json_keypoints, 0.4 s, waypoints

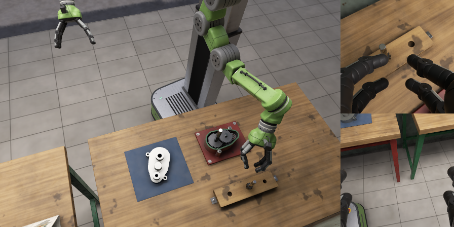R 608 -66 234, 21 71 -67, 95 -32 -4, 126, tips 18 -74 147, 18 74 147, -18 74 147, -18 -74 147. L 218 722 135, 45 44 -78, 71 -71 1, 24, tips 19 20 147, 18 -20 147, -18 -20 147, -18 20 147. Base. Camera 672 824 1019, -28 -43 -86, -87 48 5
{"right": {"points": [582.9, -150.8, 314.9, 539.2, -42.3, 237.2, 677.5, -89.0, 231.5], "thumb": [18.4, -73.8, 146.7], "index": [18.4, 73.6, 146.7], "middle": [-18.4, 73.6, 146.7], "ring": [-18.4, -73.6, 146.7]}, "left": {"points": [164.1, 669.3, 228.9, 233.1, 706.4, 135.4, 202.4, 737.2, 135.1], "thumb": [18.7, 19.8, 146.6], "index": [18.4, -19.7, 146.6], "middle": [-18.4, -19.5, 146.7], "ring": [-18.4, 19.7, 146.6]}, "base": [0.0, 0.0, 0.000]}

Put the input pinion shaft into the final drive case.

{"right": {"points": [583.0, -150.9, 314.8, 539.3, -42.4, 237.0, 677.6, -89.0, 231.4]}, "left": {"points": [172.4, 687.0, 198.0, 243.3, 746.9, 118.8, 208.0, 772.8, 118.9], "thumb": [18.7, 19.9, 146.7], "index": [18.4, -19.7, 146.2], "middle": [-18.4, -19.6, 146.3], "ring": [-18.4, 19.7, 146.2]}, "base": [0.0, 0.1, 0.000]}
